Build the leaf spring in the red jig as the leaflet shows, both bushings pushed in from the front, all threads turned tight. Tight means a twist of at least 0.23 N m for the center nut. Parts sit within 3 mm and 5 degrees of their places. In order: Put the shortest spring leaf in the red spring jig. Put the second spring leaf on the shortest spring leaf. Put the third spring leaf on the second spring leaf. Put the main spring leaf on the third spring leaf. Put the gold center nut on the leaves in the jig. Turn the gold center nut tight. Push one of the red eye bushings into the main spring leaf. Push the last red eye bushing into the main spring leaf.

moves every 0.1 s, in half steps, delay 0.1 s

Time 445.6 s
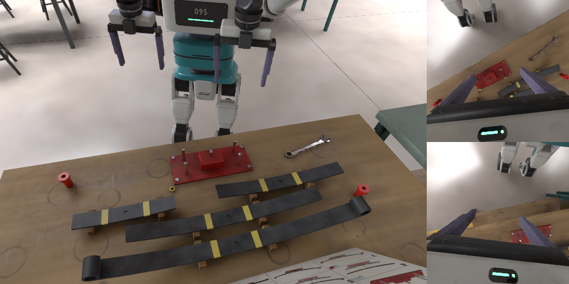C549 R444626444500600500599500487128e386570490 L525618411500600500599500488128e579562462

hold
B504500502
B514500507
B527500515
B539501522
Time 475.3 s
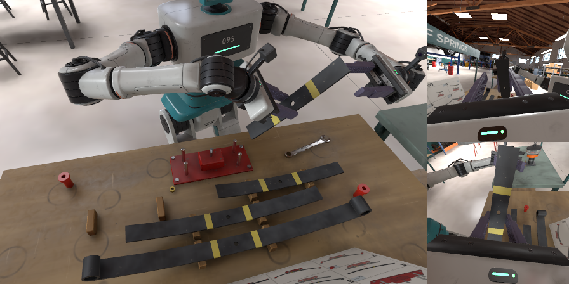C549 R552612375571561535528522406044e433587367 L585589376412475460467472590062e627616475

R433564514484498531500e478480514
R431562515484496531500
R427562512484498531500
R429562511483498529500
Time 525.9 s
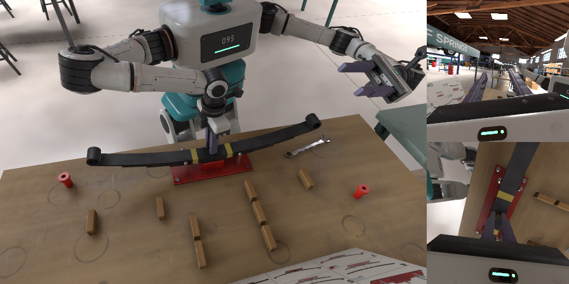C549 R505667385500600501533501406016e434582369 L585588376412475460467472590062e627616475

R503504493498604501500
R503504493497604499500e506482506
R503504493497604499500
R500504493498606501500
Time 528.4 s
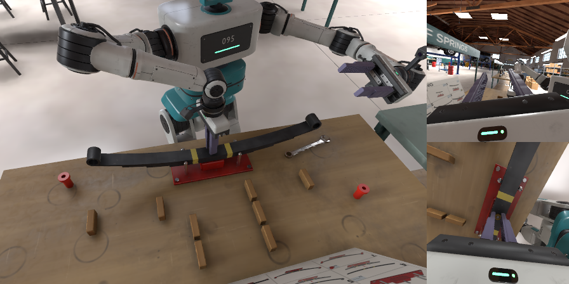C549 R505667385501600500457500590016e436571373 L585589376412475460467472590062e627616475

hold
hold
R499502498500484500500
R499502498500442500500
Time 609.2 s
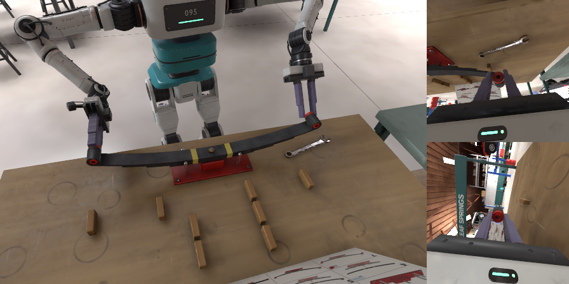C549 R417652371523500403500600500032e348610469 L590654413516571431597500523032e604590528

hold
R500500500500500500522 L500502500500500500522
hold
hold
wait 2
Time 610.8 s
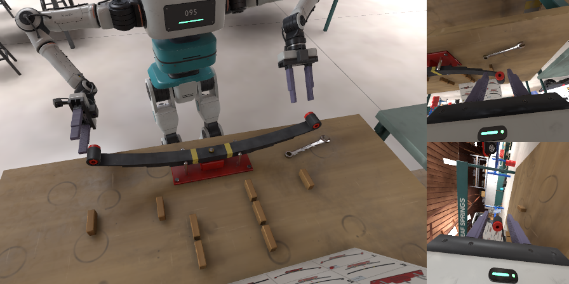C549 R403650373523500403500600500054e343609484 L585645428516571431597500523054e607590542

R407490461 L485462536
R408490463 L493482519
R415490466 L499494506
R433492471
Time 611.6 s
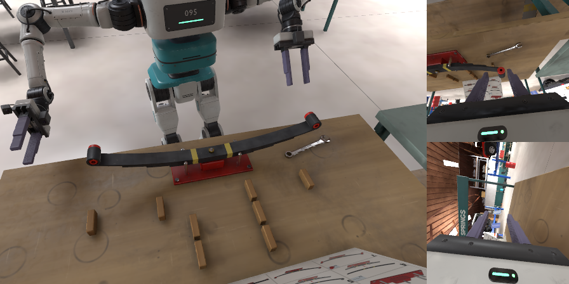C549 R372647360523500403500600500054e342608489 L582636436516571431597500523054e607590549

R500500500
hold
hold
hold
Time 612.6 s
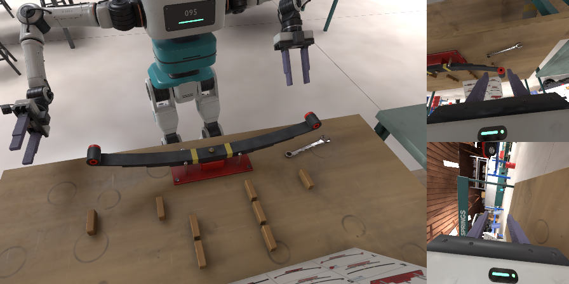C549 R371646360523500403500600500054e342608489 L582636436516571431597500523054e607590549

done
